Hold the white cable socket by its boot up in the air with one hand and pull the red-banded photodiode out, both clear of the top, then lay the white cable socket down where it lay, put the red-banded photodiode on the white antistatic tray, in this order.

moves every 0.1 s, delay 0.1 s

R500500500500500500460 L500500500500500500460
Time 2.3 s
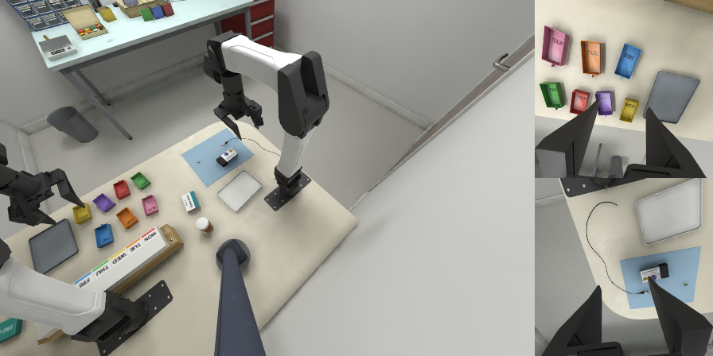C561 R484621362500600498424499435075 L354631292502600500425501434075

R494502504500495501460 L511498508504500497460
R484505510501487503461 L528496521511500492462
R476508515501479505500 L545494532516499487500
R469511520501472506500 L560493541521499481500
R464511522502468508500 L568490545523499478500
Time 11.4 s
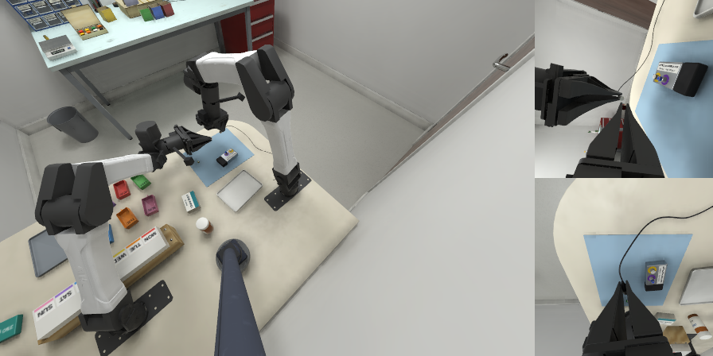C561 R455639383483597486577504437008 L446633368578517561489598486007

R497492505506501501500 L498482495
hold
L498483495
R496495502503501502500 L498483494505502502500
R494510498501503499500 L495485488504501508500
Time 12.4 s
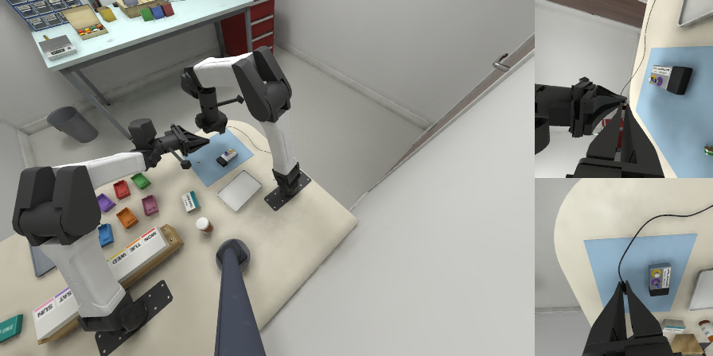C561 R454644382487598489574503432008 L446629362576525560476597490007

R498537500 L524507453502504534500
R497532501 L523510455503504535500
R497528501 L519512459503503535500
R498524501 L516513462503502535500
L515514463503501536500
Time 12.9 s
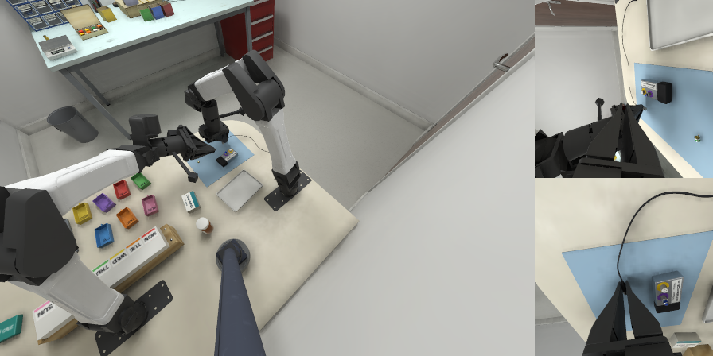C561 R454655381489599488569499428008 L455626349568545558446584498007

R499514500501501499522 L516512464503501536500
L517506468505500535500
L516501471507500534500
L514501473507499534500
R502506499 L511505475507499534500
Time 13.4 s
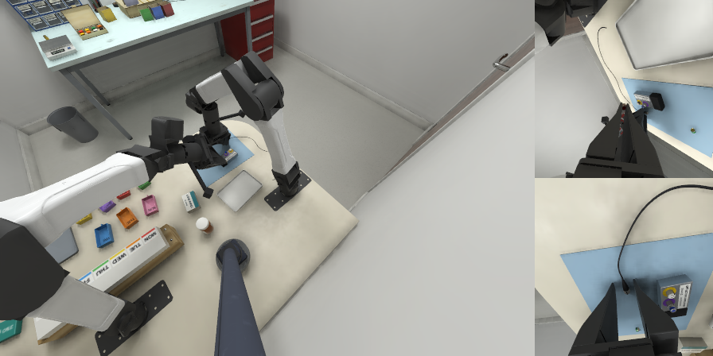C561 R453657382487599489569501427030 L466629337552563558421561505007

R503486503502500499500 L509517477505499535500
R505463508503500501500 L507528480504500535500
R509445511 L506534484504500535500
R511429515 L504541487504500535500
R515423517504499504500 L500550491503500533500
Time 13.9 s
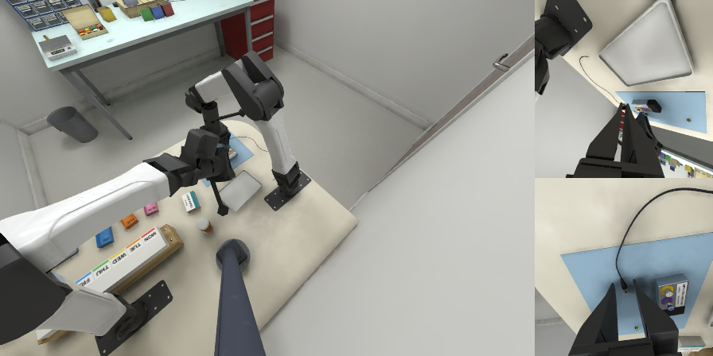C561 R454655382488599489569500427030 L474634327531574560405531511007

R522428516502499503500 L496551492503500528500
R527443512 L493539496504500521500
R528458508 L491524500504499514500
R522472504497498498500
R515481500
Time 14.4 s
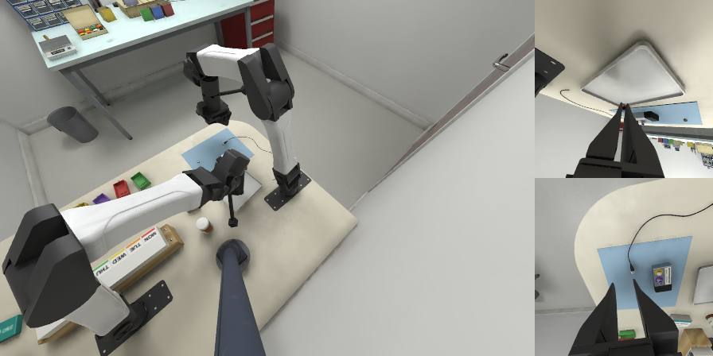C561 R459632390484598493568506427030 L476648323510578562401503512007

hold
hold
L498517500
L498523500
L498527500
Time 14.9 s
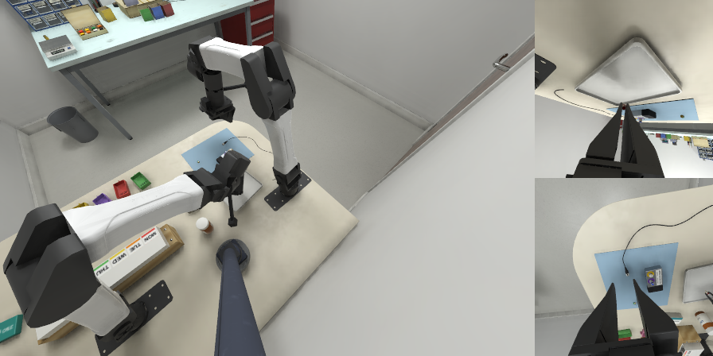C561 R462631389487599490569502427030 L475648324508576564401501511007

L498530499
L498527499
L498522500
hold
hold
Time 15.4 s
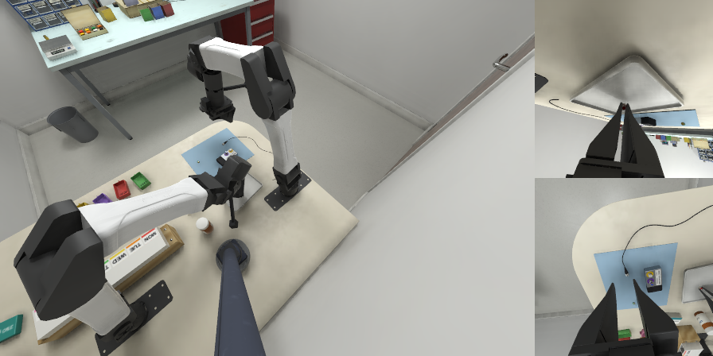C561 R462631389487599490569502427030 L475654324508577563401501511007

L498513499
hold
L497513498499501503521
hold
L497513498
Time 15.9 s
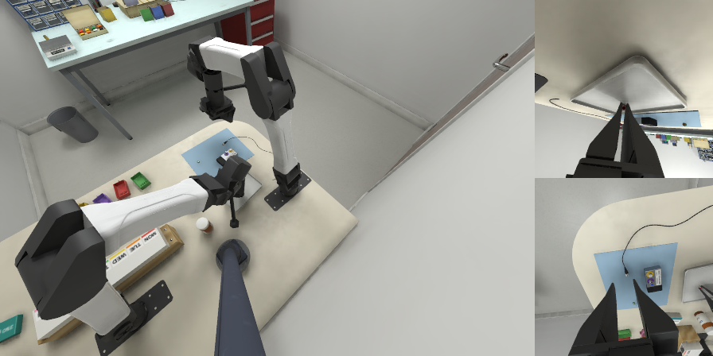C561 R462631389487599490569502427030 L475654325508576564401501511025

hold
L498509498
L500489498501500501500
L503464497502499499500
L503440494503499498500
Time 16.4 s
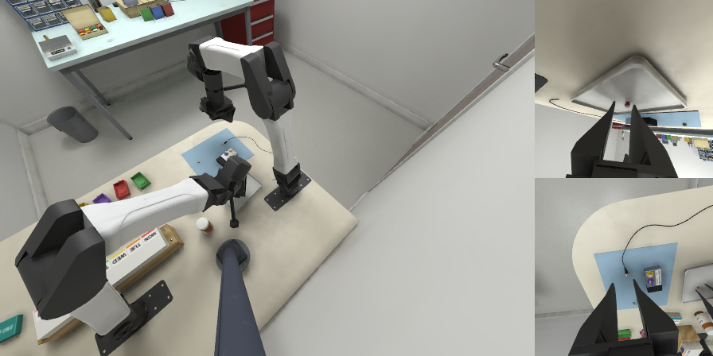C561 R462631389487599490569502427030 L475654325508576564401501511028

L503416489
L504396483506498496500
L501394476
L496420474
L491454476
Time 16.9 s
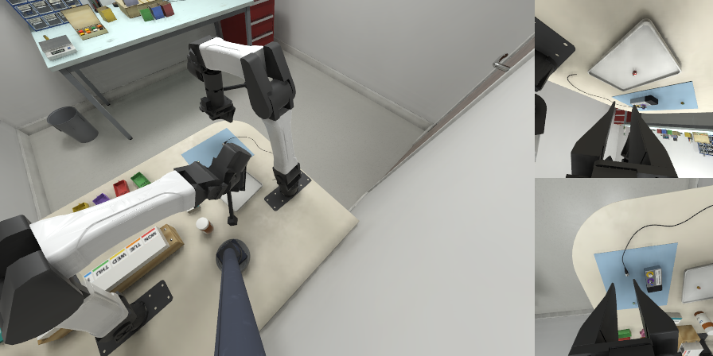C561 R462631389487599490569502427030 L478632323511573567401504512028

hold
hold
L492501493497498503500
hold
hold
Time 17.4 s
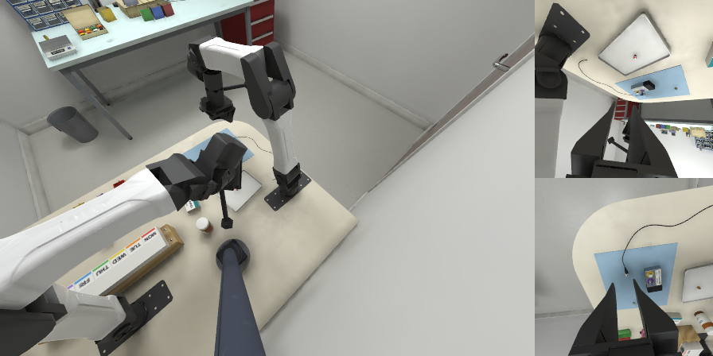C561 R462631389487599490569502427030 L476622317510574567401504511028

hold
hold
hold
hold
hold
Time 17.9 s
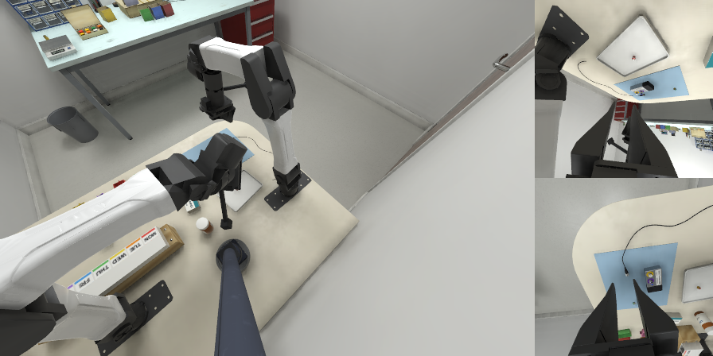C561 R462631389487599490569502427030 L476622317510574566401503511028

hold
hold
hold
hold
hold
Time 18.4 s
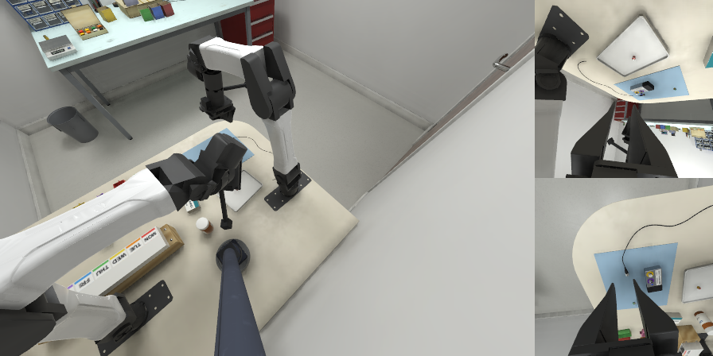C561 R462631389487599490569502427030 L476622317510574567401503511028

done
